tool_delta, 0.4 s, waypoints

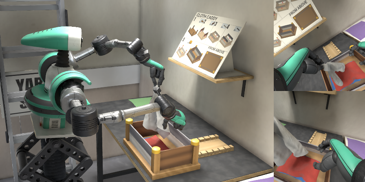R 168 653 1357, -20 86 46, 92 1 38, 44, tips 15 17 125, 24 76 126, 6 76 126, -9 40 66, -21 39 60. L 108 506 1512, 5 99 -12, -93 1 -36, 0, tips 13 -40 125, 24 -49 125, 7 -51 127, -10 -43 56, -22 -42 51. Base. Camera 1660, 1 34 94, 100 -2 0

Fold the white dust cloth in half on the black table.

R502499497499506502502t500499500i500501500m500501500r500500500l500500500 L498492496498500519500t507456475i494520490m497522486r500500500l500500500 B500500500
